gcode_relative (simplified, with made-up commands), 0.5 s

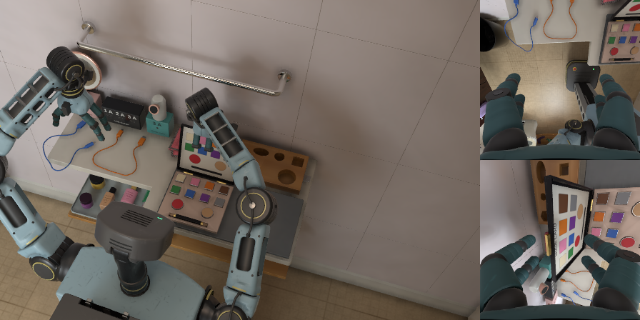R 577 15 198, 31 1 -95, -95 -4 -31, 68, tips 19 -42 128, 19 42 127, -19 42 127, -19 -42 127. L 393 310 321, 0 0 -100, 0 -100 0, 112, tips 19 66 131, 19 -66 131, -19 -66 131, -19 66 131. Base. Camera -403 -338 1525, 57 15 -81, 32 -94 6

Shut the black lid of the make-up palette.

T1 G91 G1 X0.6 Y0.8 Z-36.2 A0.3 B-3.8 C-0.1 S67.9
